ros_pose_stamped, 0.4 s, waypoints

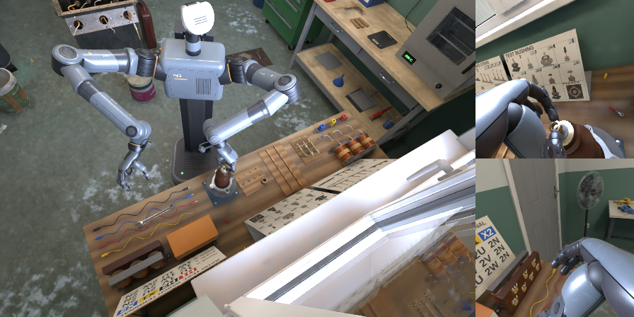R 578 -214 324, 55 34 -77, 52 -86 0, 72, tips 17 2 124, 28 91 125, 6 91 124, -13 40 66. L 480 160 274, 14 -7 -99, -47 -88 0, 5, tips 18 -31 108, 25 -59 109, 6 -44 67, -13 -41 59. Base. Camera 987 66 1344, -46 13 -88, 4 99 12
right_pose: {position: {x: 0.5780, y: -0.2138, z: 0.3242}, orientation: {x: -0.905, y: -0.252, z: -0.330, w: 0.094}}
right_gripper: {position: 0.0718}
right_thumb: {thumb_x: 0.0165, thumb_y: 0.0024, thumb_z: 0.1237}
right_index: {index_x: 0.0276, index_y: 0.0906, index_z: 0.1246}
right_middle: {middle_x: 0.0056, middle_y: 0.0907, middle_z: 0.1243}
right_ring: {ring_x: -0.0131, ring_y: 0.0403, ring_z: 0.0664}
left_pose: {position: {x: 0.4805, y: 0.1598, z: 0.2743}, orientation: {x: 0.968, y: -0.240, z: 0.075, w: 0.020}}
left_gripper: {position: 0.0046}
left_thumb: {thumb_x: 0.0176, thumb_y: -0.0305, thumb_z: 0.1080}
left_index: {index_x: 0.0251, index_y: -0.0594, index_z: 0.1090}
left_middle: {middle_x: 0.0056, middle_y: -0.0438, middle_z: 0.0671}
left_ring: {ring_x: -0.0134, ring_y: -0.0413, ring_z: 0.0594}
base: {forward: 0.0000, left: 0.0000, turn_left: 0.000}

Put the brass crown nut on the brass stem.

right_pose: {position: {x: 0.5774, y: -0.2139, z: 0.3246}, orientation: {x: -0.905, y: -0.253, z: -0.329, w: 0.095}}
right_gripper: {position: 0.0709}
right_thumb: {thumb_x: 0.0166, thumb_y: 0.0027, thumb_z: 0.1237}
right_index: {index_x: 0.0272, index_y: 0.0905, index_z: 0.1245}
right_middle: {middle_x: 0.0056, middle_y: 0.0909, middle_z: 0.1244}
right_ring: {ring_x: -0.0134, ring_y: 0.0410, ring_z: 0.0656}
left_pose: {position: {x: 0.4805, y: 0.1594, z: 0.2714}, orientation: {x: 0.967, y: -0.239, z: 0.082, w: 0.032}}
left_gripper: {position: 0.0000}
left_thumb: {thumb_x: 0.0183, thumb_y: -0.0334, thumb_z: 0.1072}
left_index: {index_x: 0.0251, index_y: -0.0564, index_z: 0.1070}
left_middle: {middle_x: 0.0056, middle_y: -0.0447, middle_z: 0.0664}
left_ring: {ring_x: -0.0136, ring_y: -0.0421, ring_z: 0.0586}
